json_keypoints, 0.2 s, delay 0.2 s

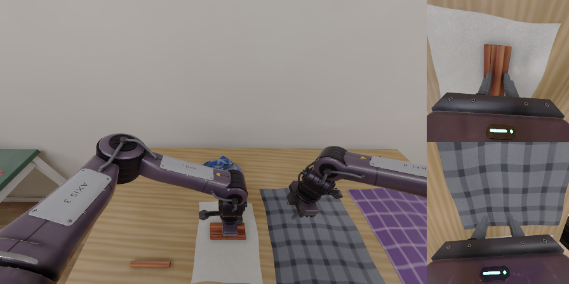R 384 -307 917, 0 0 -100, -100 0 0, 44. L 341 -56 858, 0 0 -100, 100 0 0, 26. Base. Head 0 45. Camera 137 -3 1536, 70 0 -71, 0 -100 0
{"right": {"points": [384.2, -306.6, 1037.0, 416.1, -306.9, 917.0, 351.9, -306.8, 917.0]}, "left": {"points": [340.8, -56.0, 978.4, 364.1, -55.8, 858.4, 317.7, -55.8, 858.4]}, "base": [0.0, 0.0, 0.000], "head": [-0.002, 0.786]}

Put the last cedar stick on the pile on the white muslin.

{"right": {"points": [384.1, -306.8, 1037.0, 416.0, -306.9, 917.0, 351.8, -306.9, 917.1]}, "left": {"points": [340.7, -56.5, 981.6, 364.1, -56.3, 861.7, 317.7, -56.3, 861.6]}, "head": [-0.001, 0.786]}
